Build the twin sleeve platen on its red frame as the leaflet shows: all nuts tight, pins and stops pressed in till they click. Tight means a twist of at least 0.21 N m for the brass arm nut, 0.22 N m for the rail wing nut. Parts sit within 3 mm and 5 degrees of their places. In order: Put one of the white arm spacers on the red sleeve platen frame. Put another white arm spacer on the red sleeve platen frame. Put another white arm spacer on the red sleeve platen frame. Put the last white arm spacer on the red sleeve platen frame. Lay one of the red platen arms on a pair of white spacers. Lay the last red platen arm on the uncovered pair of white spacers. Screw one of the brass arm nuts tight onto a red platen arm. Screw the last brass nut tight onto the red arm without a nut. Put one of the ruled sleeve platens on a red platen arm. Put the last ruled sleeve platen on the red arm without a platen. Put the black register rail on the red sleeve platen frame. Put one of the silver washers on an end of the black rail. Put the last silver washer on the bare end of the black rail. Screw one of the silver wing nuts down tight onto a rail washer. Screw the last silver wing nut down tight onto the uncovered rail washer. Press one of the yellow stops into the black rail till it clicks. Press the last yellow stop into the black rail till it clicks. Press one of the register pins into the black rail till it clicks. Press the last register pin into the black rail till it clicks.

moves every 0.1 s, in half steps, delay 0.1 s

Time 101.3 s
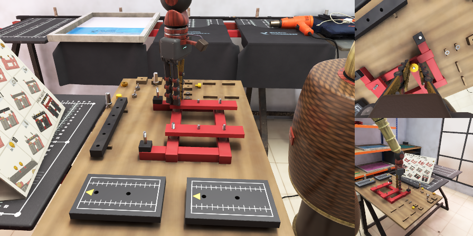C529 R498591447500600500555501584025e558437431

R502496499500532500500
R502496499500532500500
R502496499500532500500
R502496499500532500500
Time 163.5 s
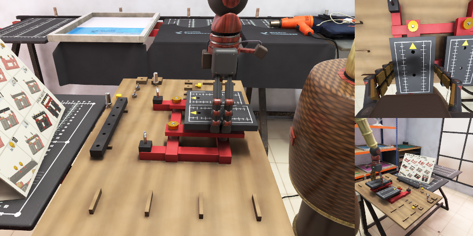C529 R524588408500600500505500600110e575427410

hold
hold
hold
hold
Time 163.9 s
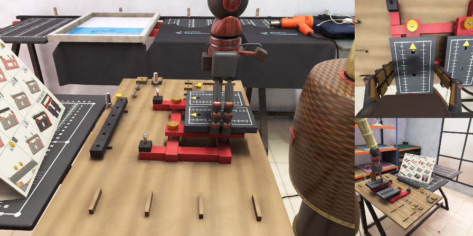C529 R525588408500600500505500600110e575427410

R501504502
R501510502
R503512501
R503510501
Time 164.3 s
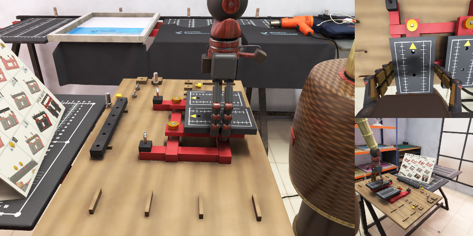C529 R524590408500600500505500600110e573428410

R503510501
R501508502
R501504502
hold
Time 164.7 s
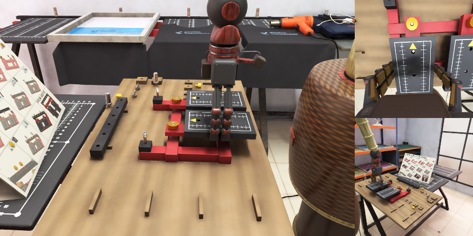C529 R524592408500600500505500600110e571430410

hold
hold
R503500501
R503508501500500500510
hold
